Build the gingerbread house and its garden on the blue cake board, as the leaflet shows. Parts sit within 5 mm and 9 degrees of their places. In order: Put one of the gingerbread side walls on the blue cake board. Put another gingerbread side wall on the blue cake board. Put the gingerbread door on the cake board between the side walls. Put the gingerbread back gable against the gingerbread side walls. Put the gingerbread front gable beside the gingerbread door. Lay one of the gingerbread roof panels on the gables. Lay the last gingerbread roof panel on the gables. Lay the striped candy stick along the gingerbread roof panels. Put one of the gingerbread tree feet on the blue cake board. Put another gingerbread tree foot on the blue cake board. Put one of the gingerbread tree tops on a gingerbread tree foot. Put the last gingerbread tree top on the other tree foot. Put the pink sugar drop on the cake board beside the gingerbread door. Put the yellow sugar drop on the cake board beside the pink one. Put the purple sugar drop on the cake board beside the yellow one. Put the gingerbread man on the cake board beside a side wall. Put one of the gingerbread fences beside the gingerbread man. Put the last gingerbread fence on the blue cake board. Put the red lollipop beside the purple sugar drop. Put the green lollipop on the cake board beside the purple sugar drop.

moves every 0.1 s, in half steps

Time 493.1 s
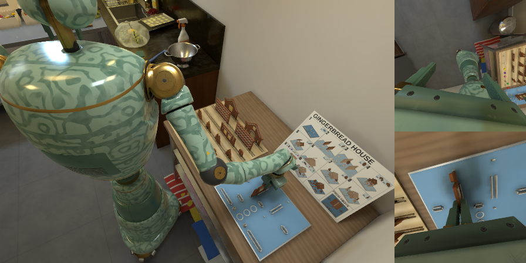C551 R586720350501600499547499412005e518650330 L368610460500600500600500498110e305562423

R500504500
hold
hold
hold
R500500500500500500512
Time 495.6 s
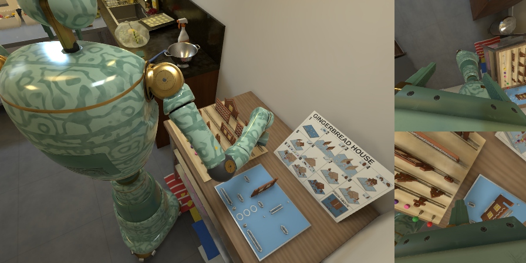C551 R569703390500600499595499470000e525646333 L368610460500600500600500498110e305562423

R470506565502462500500
R470506563502464500500
R468504564500464500500
R468504564500462502500
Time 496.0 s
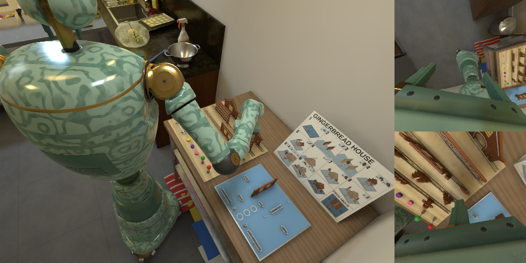C551 R562704404501600499600499497000e529647339 L368610460500600500600500498110e305562423

R470506565500462502500e519512543
R472506565502464500500
R470506565502464500500
R470506563500464500500
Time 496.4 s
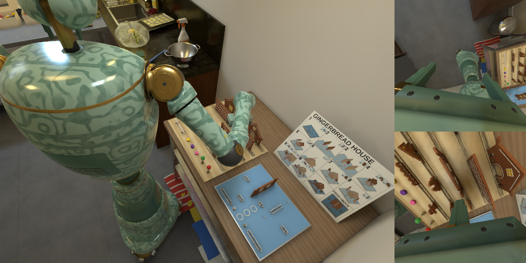C551 R556706418501600500597499525000e534649349 L368610460500600500600500498110e305562423

R472506563500464502500
R476510554500468502518
R481520536502478500500
R490522520502488500500
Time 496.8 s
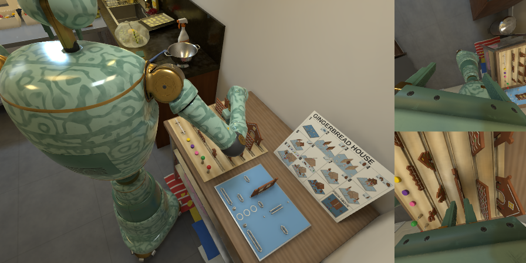C551 R551709429500600499589500546018e537651358 L368610460500600500600500498110e305562423

R495514507e489514508
R500506500
hold
hold
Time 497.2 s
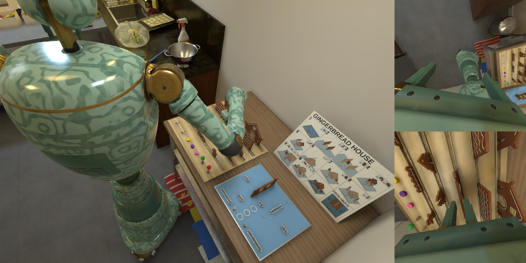C551 R551711430500600500588500547018e535653360 L368610460500600500600500498110e305562423

hold
R500514500
R502532500
R502542500
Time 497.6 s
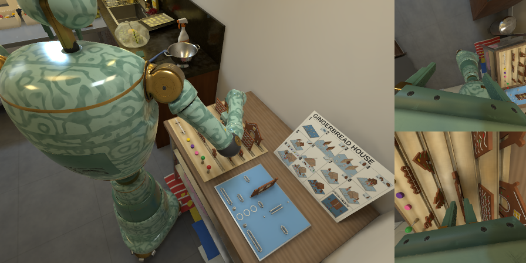C551 R551715430500600500588500547018e534654360 L368610460500600500600500498110e305562423

R502542500
R500534500
R500522498
R500510498
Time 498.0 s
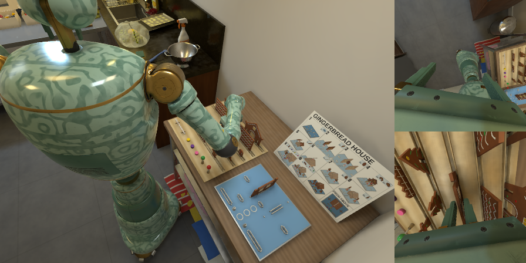C551 R551722430500600500588500547018e532656361 L368610460500600500600500498110e305562423

R500504500
hold
R500500500500500500489
hold
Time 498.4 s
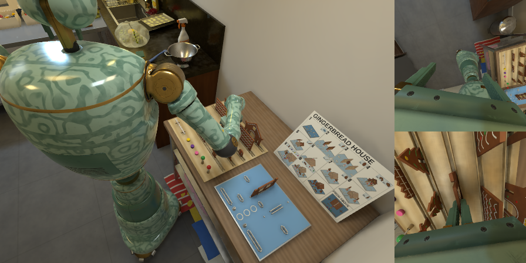C551 R551722430500600500588500547005e531657361 L368610460500600500600500498110e305562423

hold
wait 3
R500486498
R500472498e505494493
R500464500e507492495
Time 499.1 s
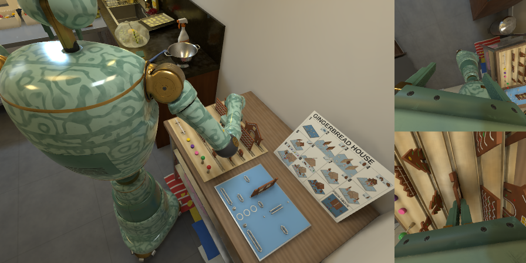C551 R551719430500600500588500547005e532656361 L368610460500600500600500498110e305562423

R500464500
R500476500
hold
hold
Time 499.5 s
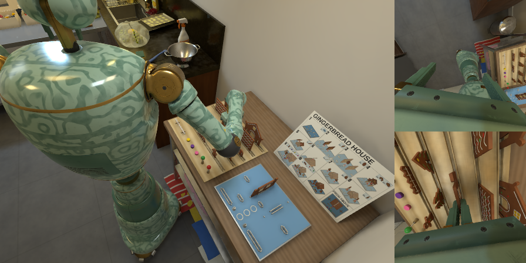C551 R551715430500600500588500547005e534654360 L368610460500600500600500498110e305562423

hold
R501474496500502500500
R505450487500506500500
R517444464500516500500
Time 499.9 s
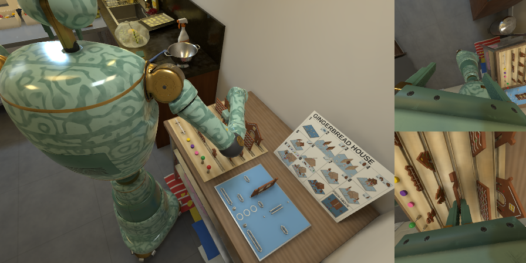C551 R552708428500600500590499544005e536652358 L368610460500600500600500498110e305562423

R529450439500528500500e504474446
R536466424500534500500e487482437
R538484417500536500500e479488437
R542492414498538500500e476490442
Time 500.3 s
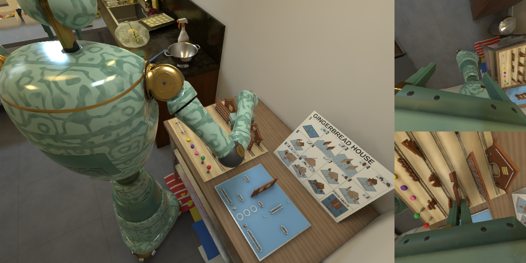C551 R559702412501600501598499521005e534648346 L368610460500600500600500498110e305562423

R542494414498538500500e473492446
R540494416498538500500e472492451
R540494415500538500500
R540492415500538500500
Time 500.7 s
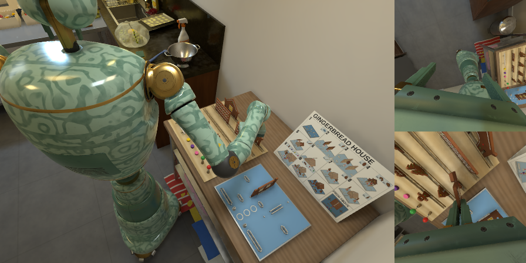C551 R568700393500600501600500493005e528646335 L368610460500600500600500498110e305562423

R540492415498538500500
R540492416498538500500e480490469
R540492416500538498500e478494474
R540494416500538498500e481492477
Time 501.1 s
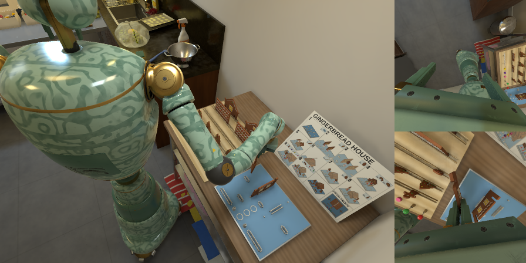C551 R576699375500600500594500465005e523644328 L368610460500600500600500498110e305562423

R540494416498538500500e488488480
R540492416498536500500e491492485
R540490416498536498500e489510498
R540492416500538498500e492510502
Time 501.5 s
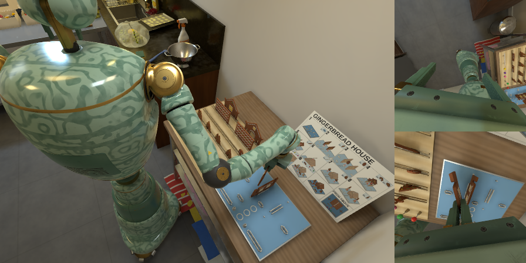C551 R585697357500600500581500441005e520643325 L368610460500600500600500498110e305562423

R540494416500538500500e502498500
R540494416498536500500e510488498
R541498418498536498500
R539512421498536498500
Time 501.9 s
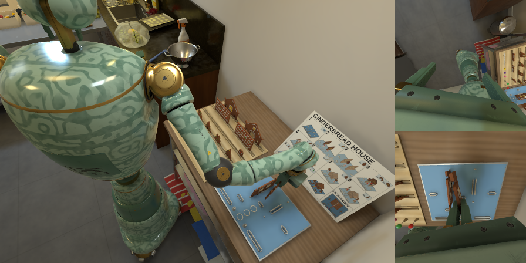C551 R593697339500600500562500421006e522641325 L368610460500600500600500498110e305562423

R536530427498534498500
R528550445500526498500
R519562464500516498500
R511560482498508498500
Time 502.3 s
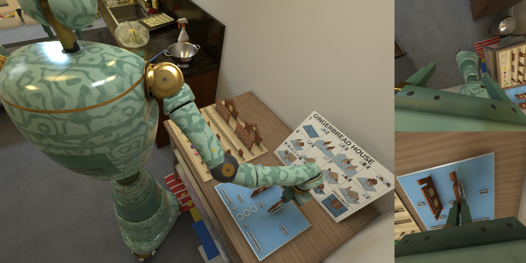C551 R597706329499600501548501412005e526642329 L368610460500600500600500498110e305562423

R505548495
R502530500
R500512500
hold
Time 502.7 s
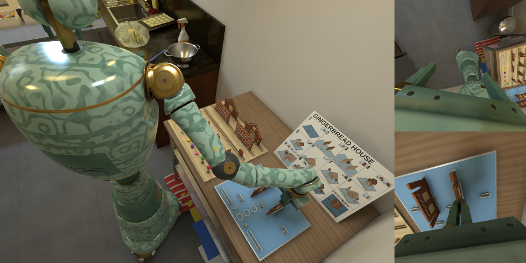C551 R598713328500600499547499412005e527644332 L368610460500600500600500498110e305562423

R500500502
hold
hold
R500500500
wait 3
R498510500
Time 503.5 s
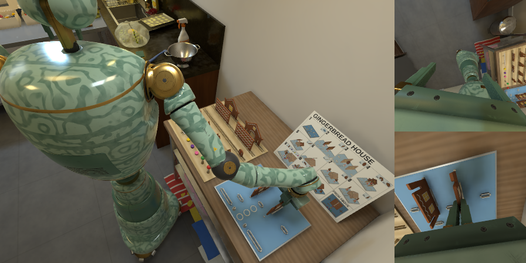C551 R598713328500600499547499412005e527644332 L368610460500600500600500498110e305562423

R498520498
R498520498502502500500
R498516498
R500510498
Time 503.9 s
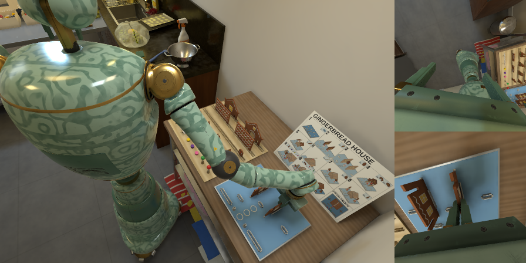C551 R598718328500600500547500412005e528645334 L368610460500600500600500498110e305562423

R500508498
R500506500
R500506500
R500506500
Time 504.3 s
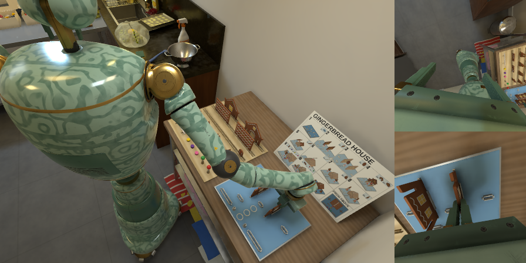C551 R598719328500600500547500412005e528645335 L368610460500600500600500498110e305562423

R500506500
R500504500
R500506500
hold
hold
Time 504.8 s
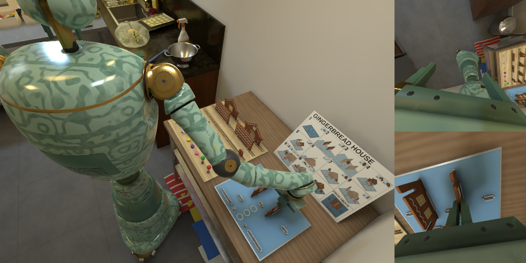C551 R598720328500600500547500412006e529645335 L368610460500600500600500498110e305562423

hold
R500506500500500500512
hold
hold
hold
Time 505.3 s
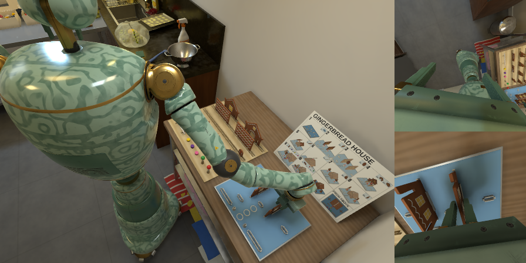C551 R598721328500600500547500412018e528645335 L368610460500600500600500498110e305562423

R498488498
R498470498
R498448500500498500500
R497428507500496502500
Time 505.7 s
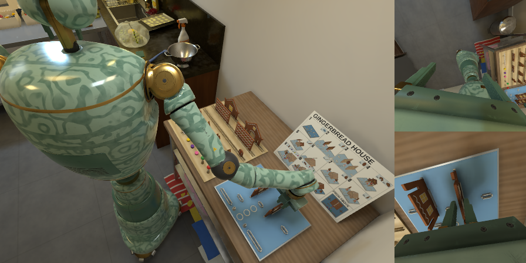C551 R598715328501600500547500412018e527644332 L368610460500600500600500498110e305562423

R489428518500488502482
R481446538500476500500e482498479
R476470552500466500500e480510490
R473492560500462502500
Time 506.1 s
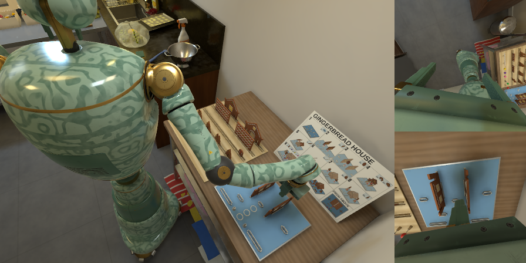C551 R594703335501600499560499420000e522643327 L368610460500600500600500498110e305562423

R474506562500462502500
R473510560502464502500
R473510558502464502500
R471510561500462502500
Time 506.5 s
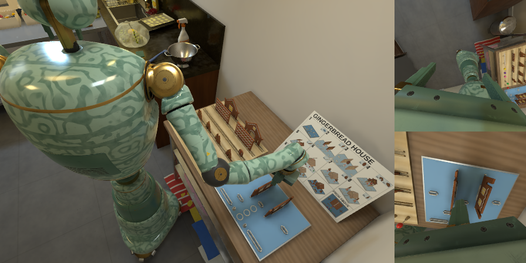C551 R589705348500600500579500439000e520646328 L368610460500600500600500498110e305562423

R473508560500462500500
R473510560502462500500e492516512
R473510560502462500500e495518513
R473510558500464502500e498514513
